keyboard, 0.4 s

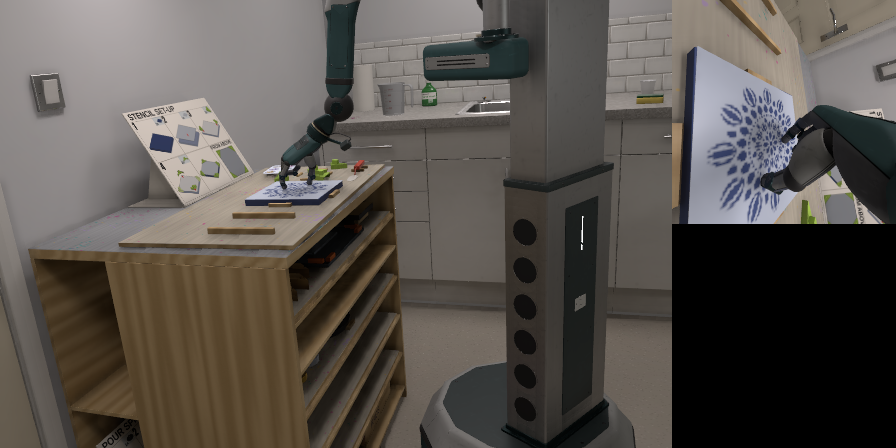R -137 333 1572, -15 91 40, -94 0 -35, 36, tips 15 11 125, 15 81 125, 7 43 75. Base. Camera 1227, -3 28 96, 100 9 0

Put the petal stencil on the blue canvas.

> a1 w1 i1 x3 thumb -1 4 0 index 1 -5 0 middle 0 0 -1
